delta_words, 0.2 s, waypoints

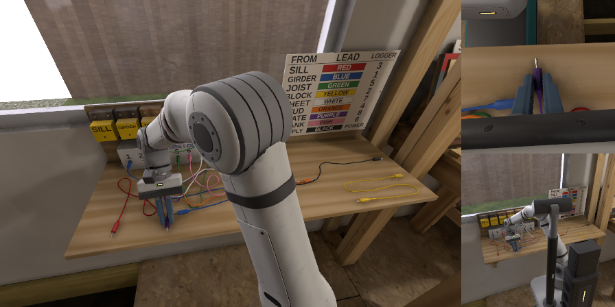R -178 496 340, 11 86 -49, -97 0 -23, 11. Base. Head -9 38. Camera 512, 0 61 79, 100 0 0

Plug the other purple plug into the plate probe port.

R up 40 cw 23 close 11 B500500500
